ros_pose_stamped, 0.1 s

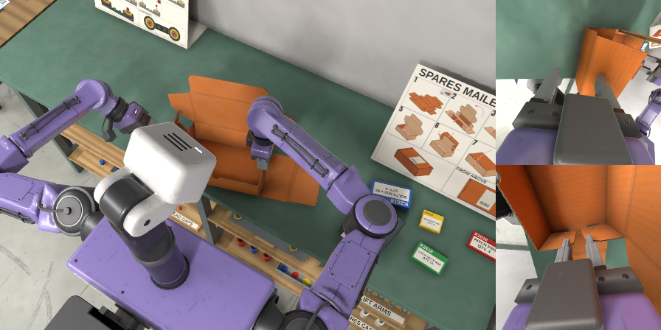R 471 58 82, 0 0 -100, 96 29 1, 28. L 380 358 82, 19 -65 -74, 21 -71 67, 68. Base. Camera -56 -247 1131, 41 28 -87, 52 -85 -3
right_pose: {position: {x: 0.4714, y: 0.0583, z: 0.0823}, orientation: {x: 0.597, y: 0.802, z: 0.003, w: 0.001}}
right_gripper: {position: 0.0285}
left_pose: {position: {x: 0.3799, y: 0.3576, z: 0.0820}, orientation: {x: 0.923, y: 0.136, z: 0.051, w: 0.357}}
left_gripper: {position: 0.0677}
base: {forward: 0.0000, left: 0.0000, turn_left: 0.000}

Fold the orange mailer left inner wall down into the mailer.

right_pose: {position: {x: 0.4720, y: 0.0576, z: 0.0722}, orientation: {x: 0.597, y: 0.802, z: 0.003, w: 0.000}}
right_gripper: {position: 0.0234}
left_pose: {position: {x: 0.3892, y: 0.3287, z: 0.0806}, orientation: {x: 0.918, y: 0.135, z: 0.052, w: 0.370}}
left_gripper: {position: 0.0717}
